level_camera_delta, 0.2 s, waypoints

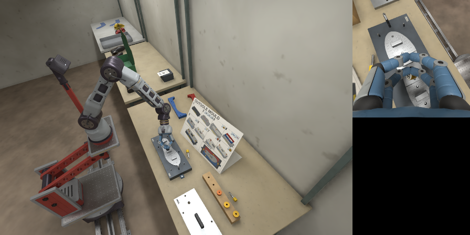R -168 955 714, 0 79 -62, -100 0 -1, 0, tips 18 -8 141, 18 3 140, -18 3 141, -18 -7 143. Base. Camera 1035, -8 69 72, 99 11 0

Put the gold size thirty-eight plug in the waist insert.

R499504501500500500520t500488505i500514507m500513506r500491504 B500500500
